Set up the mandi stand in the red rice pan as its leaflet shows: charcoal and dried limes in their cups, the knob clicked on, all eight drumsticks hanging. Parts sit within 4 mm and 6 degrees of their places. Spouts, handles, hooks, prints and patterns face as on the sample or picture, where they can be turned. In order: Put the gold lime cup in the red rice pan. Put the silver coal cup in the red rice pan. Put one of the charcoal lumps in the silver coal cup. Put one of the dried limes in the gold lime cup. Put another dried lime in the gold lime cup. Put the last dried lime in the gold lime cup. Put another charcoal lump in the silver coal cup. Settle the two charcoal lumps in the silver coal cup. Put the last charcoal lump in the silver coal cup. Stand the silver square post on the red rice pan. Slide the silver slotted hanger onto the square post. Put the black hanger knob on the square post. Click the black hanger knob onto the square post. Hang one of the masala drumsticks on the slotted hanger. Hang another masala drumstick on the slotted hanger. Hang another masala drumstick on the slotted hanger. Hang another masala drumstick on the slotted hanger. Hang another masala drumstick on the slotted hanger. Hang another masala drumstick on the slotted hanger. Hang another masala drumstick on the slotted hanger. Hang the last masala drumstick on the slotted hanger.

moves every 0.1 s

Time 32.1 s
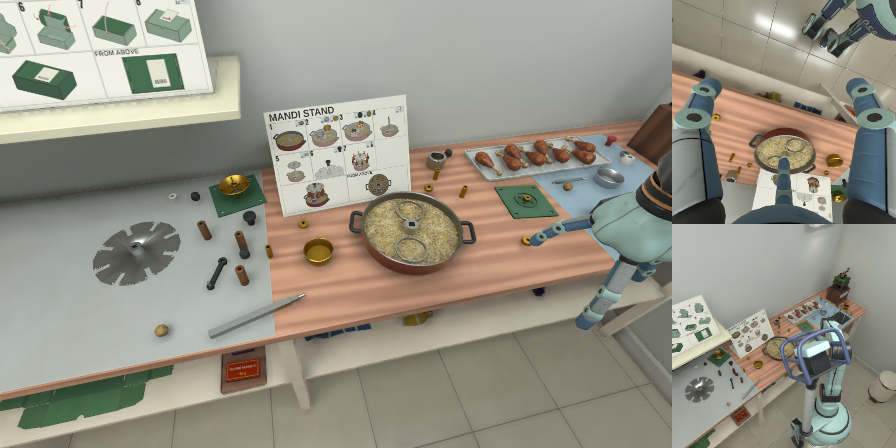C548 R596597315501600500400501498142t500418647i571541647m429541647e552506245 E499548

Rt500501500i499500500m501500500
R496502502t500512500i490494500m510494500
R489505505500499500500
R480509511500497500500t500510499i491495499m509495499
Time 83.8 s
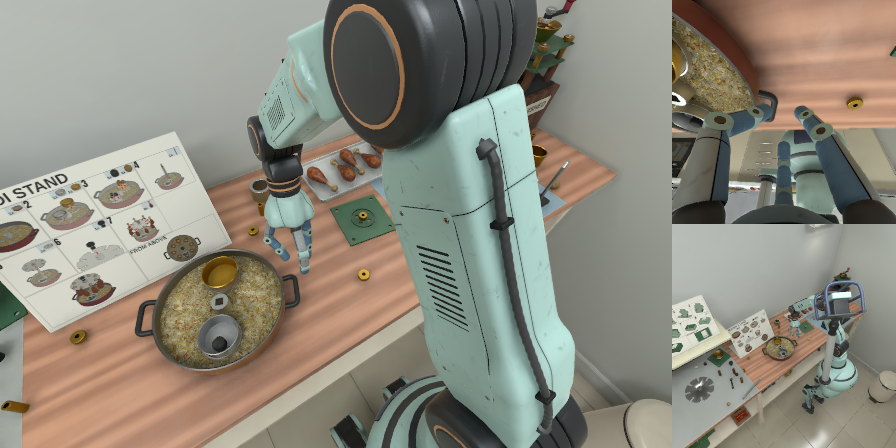C552 R483635342508594467599489490045t500475647i515515656m461522647e516522306 E468552

R535503538502501500500
R534503538502502500500
R535503537502502500500
R536504537502502500500
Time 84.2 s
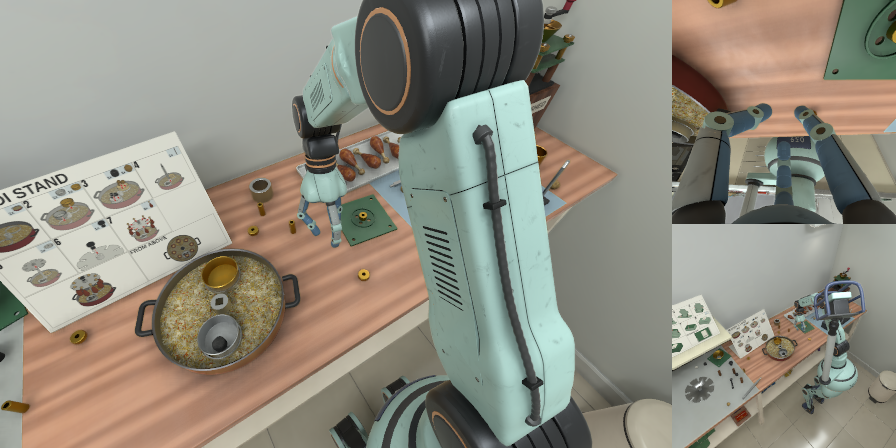C552 R499636359506595469599489487045t500475647i514515656m461522647e521525314 E468552

R535505536
R535505537502501500500
R535506536502502500500
R536506535502502500500
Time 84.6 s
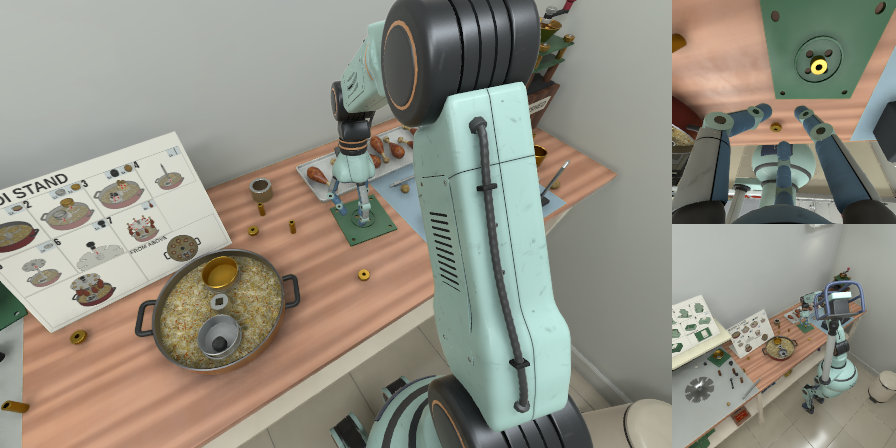C552 R515638375505595470598490484045t500475647i514515656m461522647e527530323 E468552

R536505536502502501500
R536505536502502501500
R537505536503502500500
R536504534503502500500
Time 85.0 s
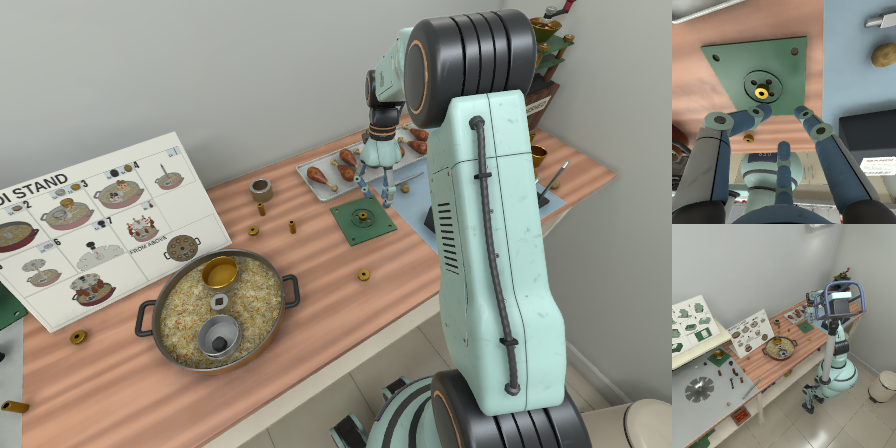C552 R531641390503596473598492481045t500475647i515515656m461522647e534538332 E468552

R535503532503502500500
R531504529
R527505526502501500500
R523507521502501501500
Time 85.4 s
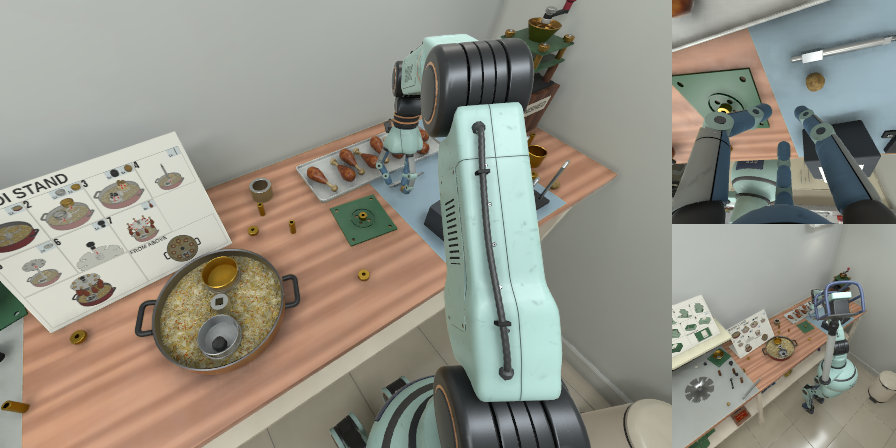C552 R546642403502597475597493478045t500475647i515515656m461522647e541547339 E468552

R519508516502501501500
R514508512
R509508507
R504508502
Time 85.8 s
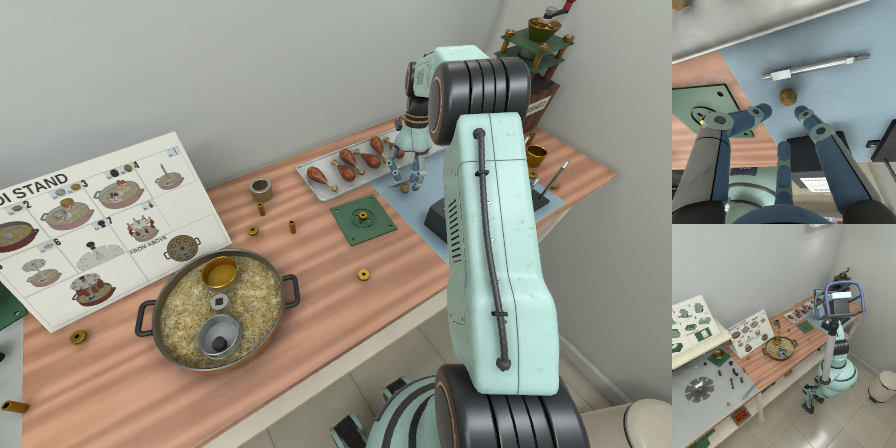C552 R552646409500597477597494477045t500475647i514515656m461522647e545553343 E468552

hold
hold
hold
hold
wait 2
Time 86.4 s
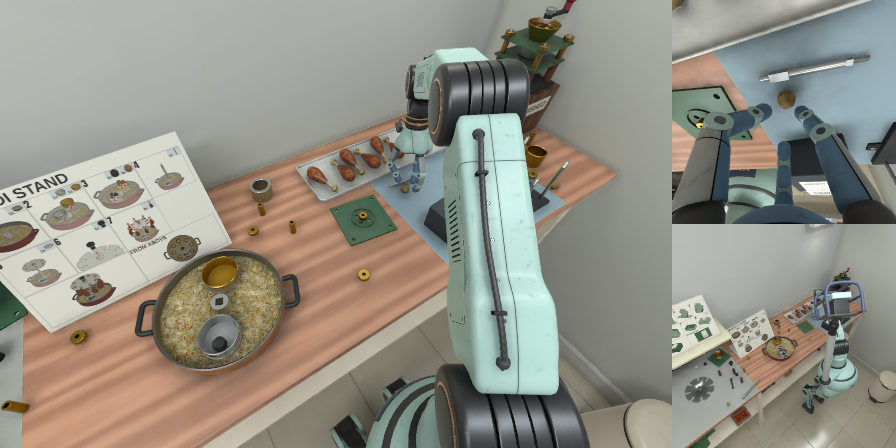C552 R553647409501597477597494477045t500475647i514515656m461522647e545553343 E468552

hold
hold
R501506502501501500500
R501511503
R501514501
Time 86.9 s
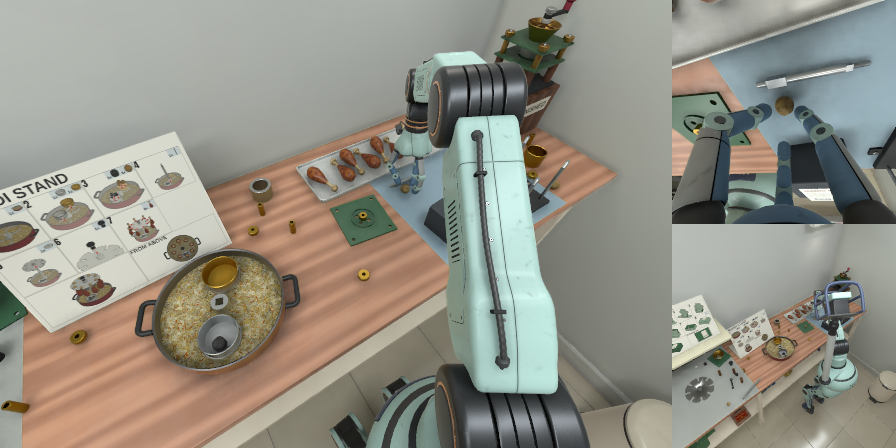C552 R553650410500598478597494476045t500475647i515515656m461522647e545554344 E468552

R501515498
R500513497
R500508498
Ri501500500
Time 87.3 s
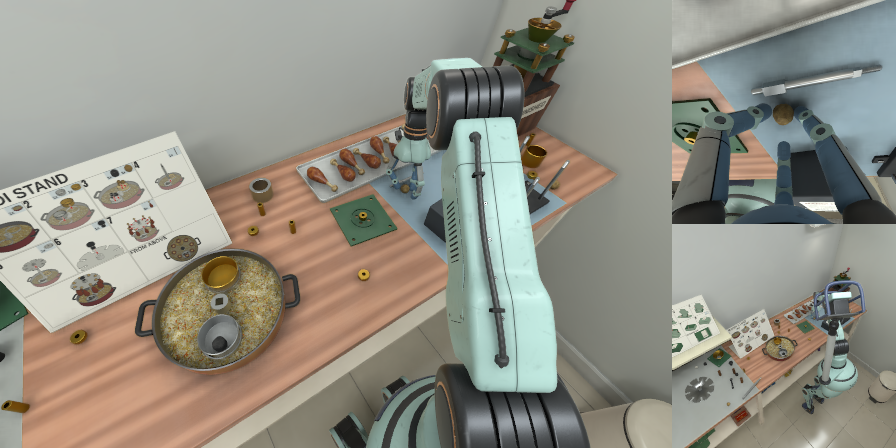C552 R553654409501598478597494476044t500475647i514515655m461522647e545556345 E468552

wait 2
R499501499
R499498499
R500498500
hold
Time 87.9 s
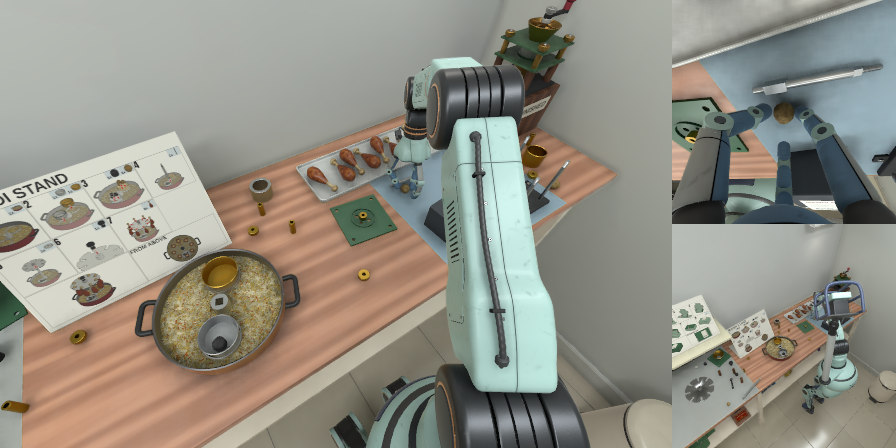C552 R553653409501598478597494476045t500475647i515515655m461522647e545556344 E468552

R500499500
hold
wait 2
R499500500
hold
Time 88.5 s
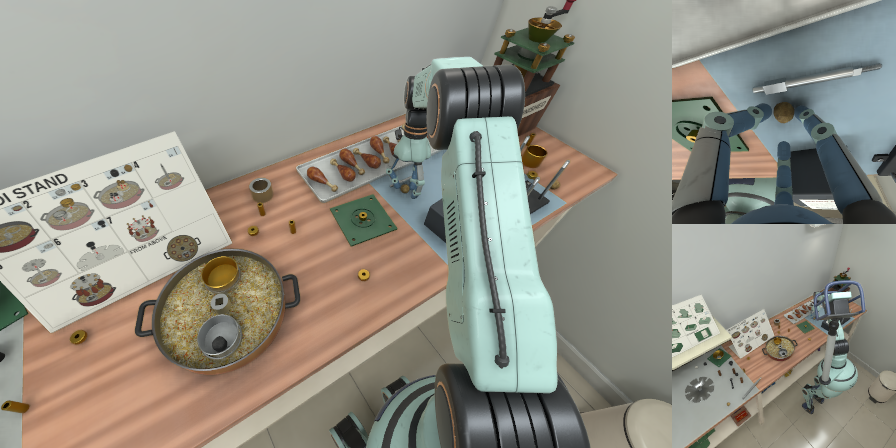C552 R553653409500598478597494476045t500475647i515515655m461522647e545556344 E468552

hold
hold
Rt500502501
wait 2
Rt500502500
Rt500502500
Rt500502500
Rt500502500
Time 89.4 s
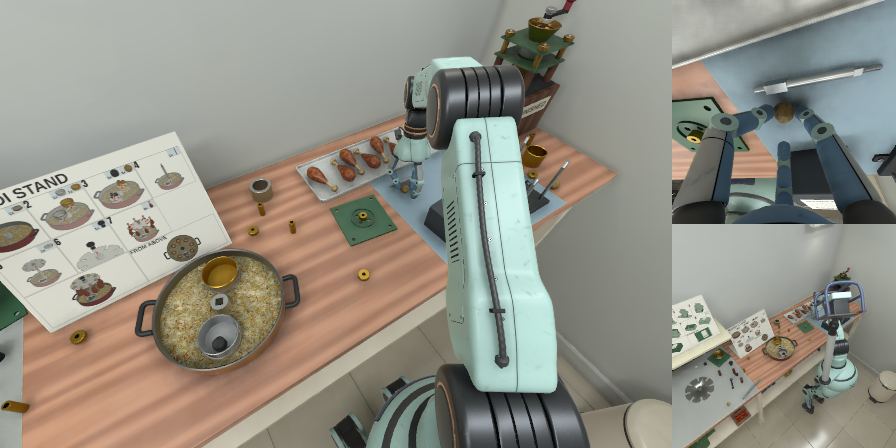C552 R553653409500598478597494476042t500479648i515515655m461522647e545556344 E468552

Rt500502500
Rt500502500
Rt500502500
Rt500502500
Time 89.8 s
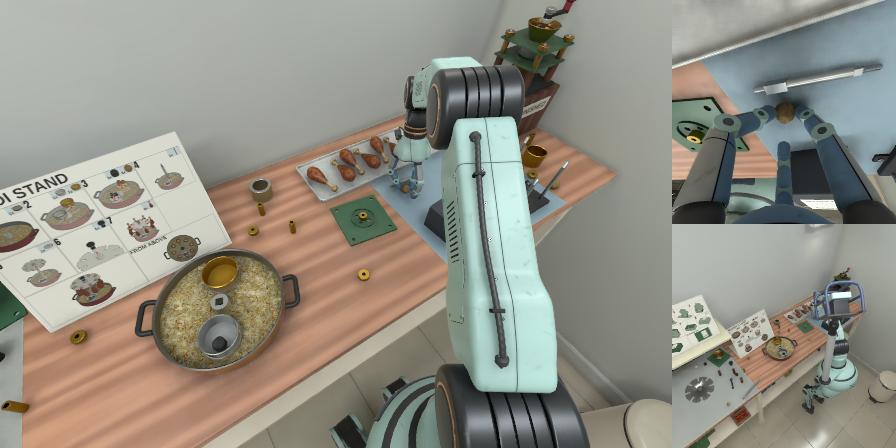C552 R553653409500598478597494476041t500481648i515516656m461522647e545556344 E468552

Rt500502500
Rt500502500
Rt500502500
Rt500502500
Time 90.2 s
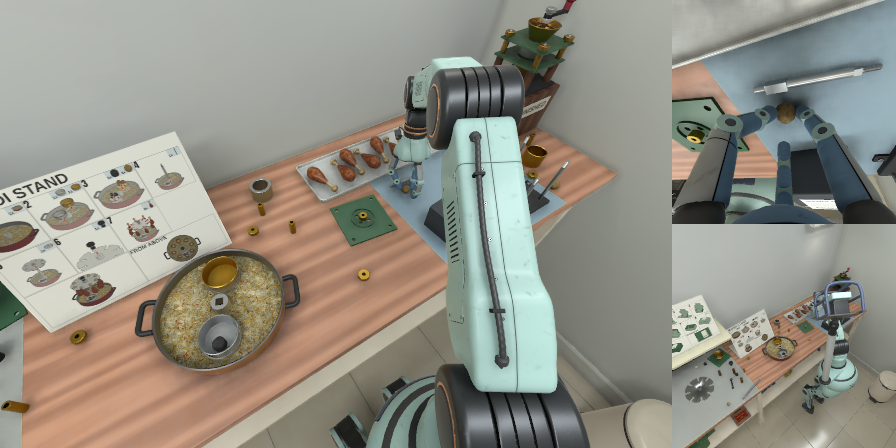C552 R553653409500598478597494476041t500482648i515516656m461522647e545556344 E468552

Rt500503500
hold
Rt500503500
Rt500504499
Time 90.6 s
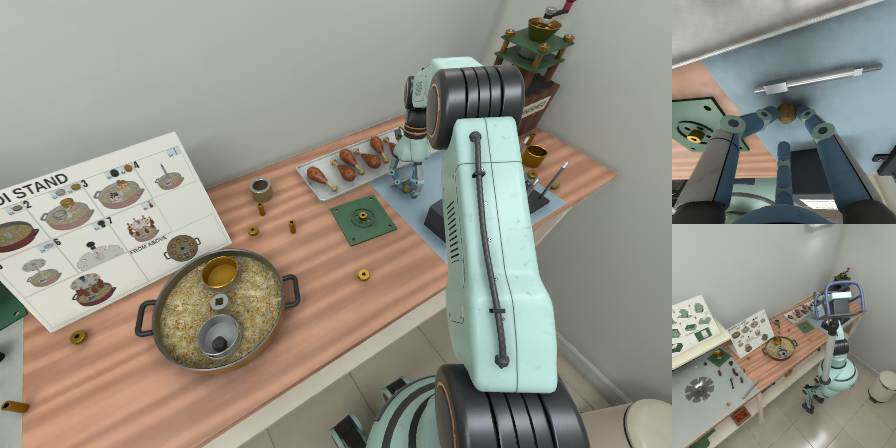C552 R553653409500598478597494476040t500484649i516517656m461522647e545556344 E468552

Rt500505498
R500498500
R499495500
R494489498
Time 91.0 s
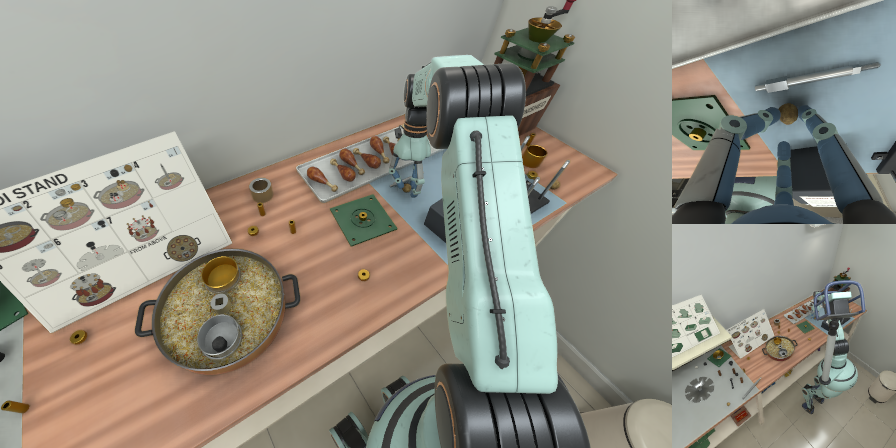C552 R552651409500598478597494476040t500486648i517518656m461522647e545555344 E468552

R487484494
R476483487
R466484482
R459487478500499500500
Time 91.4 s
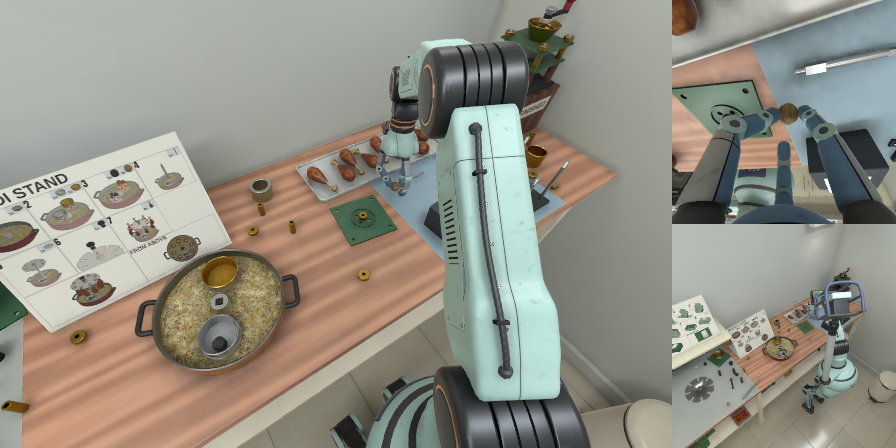C552 R540644403501598478597494476040t500487648i517518656m461522647e540547339 E468552

R456490476
R455491474
R456491474499500500500
R456492473499499500500
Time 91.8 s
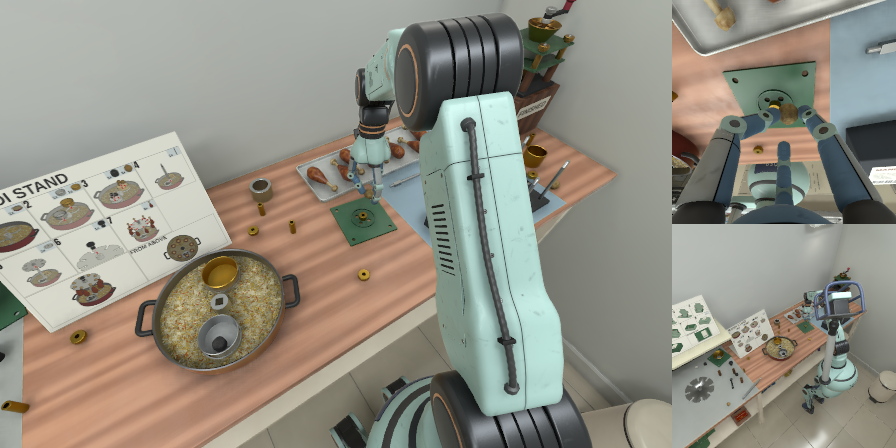C552 R520641391501598478597494477040t500487648i517518656m461522647e531538331 E468552

R456493472
R457493471
R458493472
R458495472
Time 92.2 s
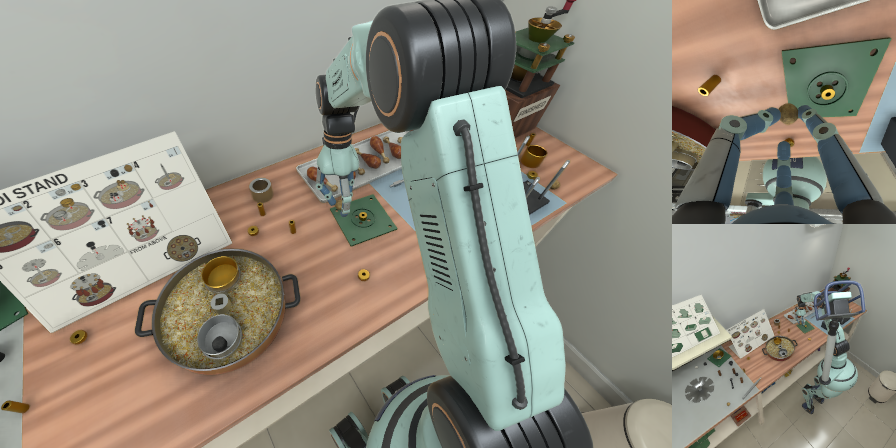C552 R501638379501598478597494478040t500487648i517518656m461522647e523532323 E468552

R457496470
R457496470500499500500
R458497470
R458498469
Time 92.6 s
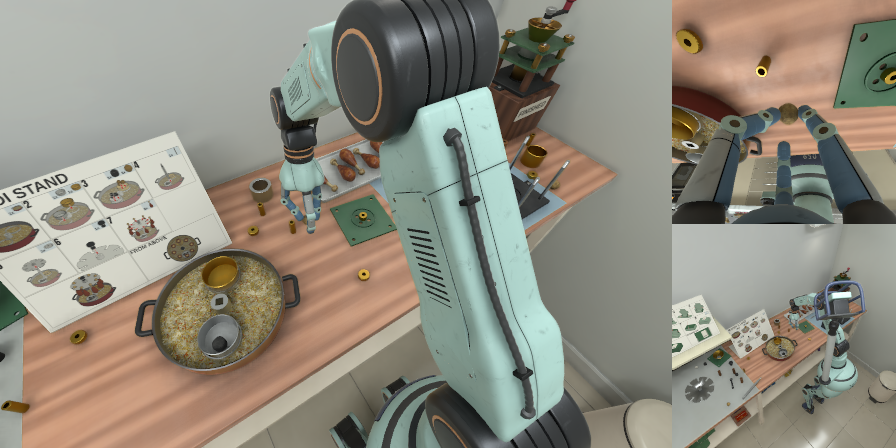C552 R482636366502598479598493479040t500487648i517518656m461522647e516528316 E468552

R459498469499499501500
R459497469
R458496469
R460495469
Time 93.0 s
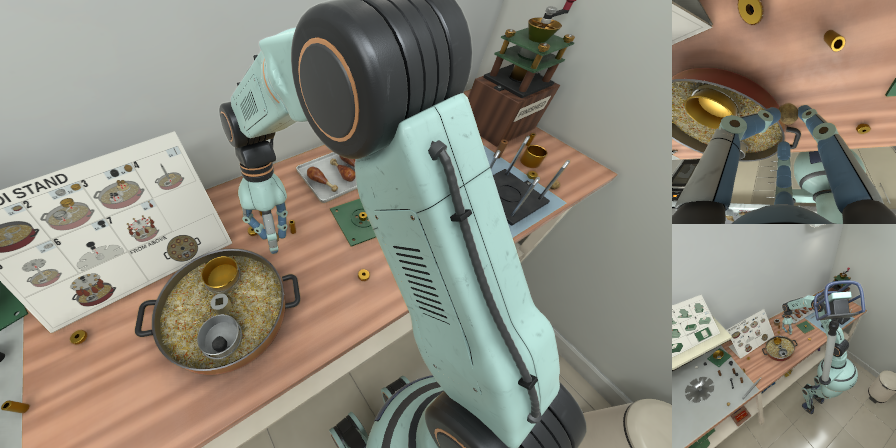C552 R463635352502598478598494480040t500487648i517518656m461522647e509527310 E468552

R461495469
R463495470
R466495472500499500500
R470496475
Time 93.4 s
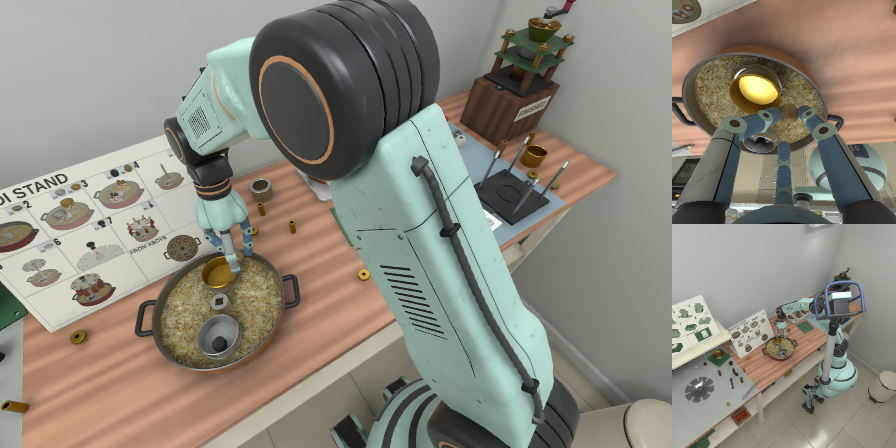C552 R447633339502598478598494481040t500487648i517518656m461522647e503527304 E468552

R475499479
R480502483
R485504487
R491506492
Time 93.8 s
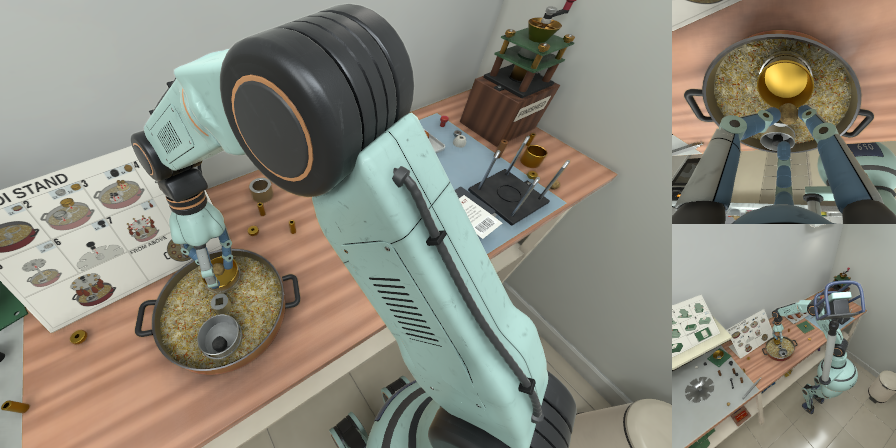C552 R439634332502598478598494481040t500487648i517518656m461522647e498528302 E468552

R495506496
R498504499
hold
hold
hold
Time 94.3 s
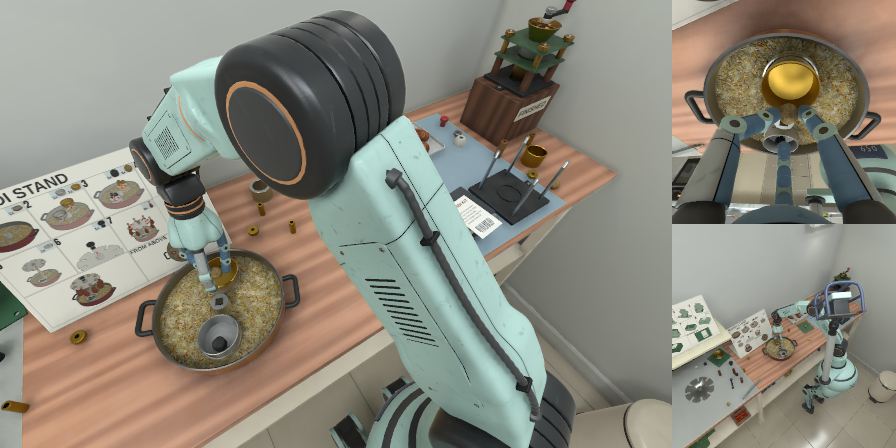C552 R438635332502598478598494481040t500487648i517518656m461522647e497529302 E468552

hold
R501502501499498502500
R501505502499496504500
R502509502499496504500
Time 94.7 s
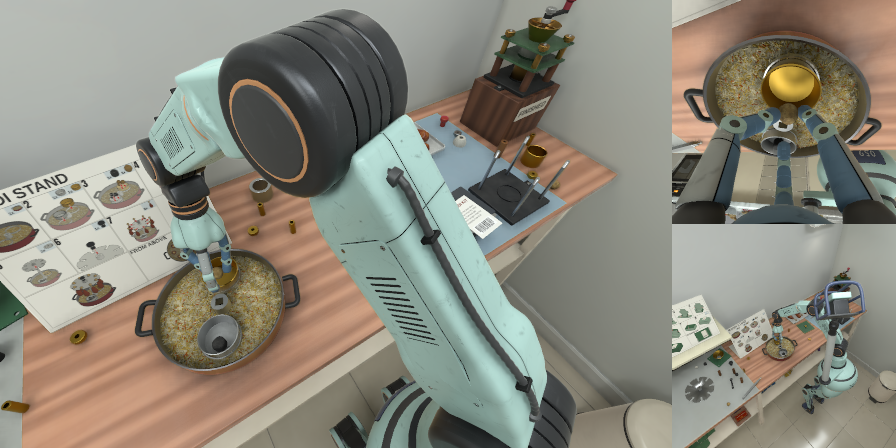C552 R438637332499597477599498485040t500487648i517518656m461522647e497529302 E468552

R502511501
R501513501500499501500
R500514500
R500512500
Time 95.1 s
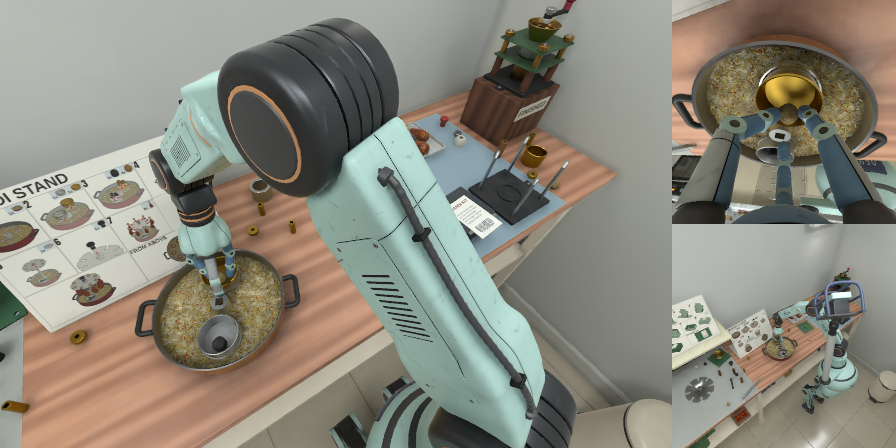C552 R439642332498597477599499486040t500487648i517518656m461522647e496531304 E468552

R500509500
R500505500
hold
hold
